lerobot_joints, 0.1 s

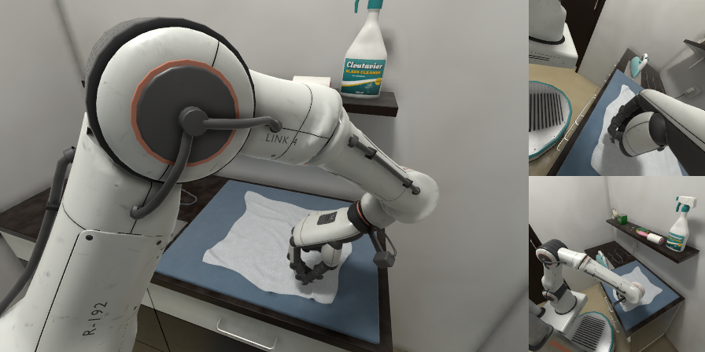R joints 85 23 103 1 95 -167, 191 -428 64, 0 -1 -100, 76 65 0, 0, tips 23 67 173, 33 78 177, 9 74 175, -15 61 80, -31 59 72. Torso joints 495. Camera -129 -153 578, 77 -37 -51, -43 -90 0
{"j1.pos": 85.3, "j2.pos": 23.0, "j3.pos": 102.7, "j4.pos": 1.1, "j5.pos": 95.1, "j6.pos": -167.2, "grip.pos": 0, "thumb_x.pos": 23.2, "thumb_y.pos": 67.2, "thumb_z.pos": 172.7, "index_x.pos": 33.3, "index_y.pos": 78.0, "index_z.pos": 177.4, "middle_x.pos": 9.2, "middle_y.pos": 73.9, "middle_z.pos": 175.3, "ring_x.pos": -14.6, "ring_y.pos": 60.7, "ring_z.pos": 79.6, "little_x.pos": -31.2, "little_y.pos": 59.3, "little_z.pos": 72.3, "t1.pos": 494.8}

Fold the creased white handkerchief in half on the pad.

{"j1.pos": 87.0, "j2.pos": 25.6, "j3.pos": 100.3, "j4.pos": 0.3, "j5.pos": 96.7, "j6.pos": -169.3, "grip.pos": 0, "thumb_x.pos": 23.7, "thumb_y.pos": 75.7, "thumb_z.pos": 168.2, "index_x.pos": 31.4, "index_y.pos": 71.0, "index_z.pos": 174.4, "middle_x.pos": 8.2, "middle_y.pos": 71.4, "middle_z.pos": 173.3, "ring_x.pos": -14.1, "ring_y.pos": 58.7, "ring_z.pos": 82.1, "little_x.pos": -30.2, "little_y.pos": 58.7, "little_z.pos": 73.0, "t1.pos": 494.8}
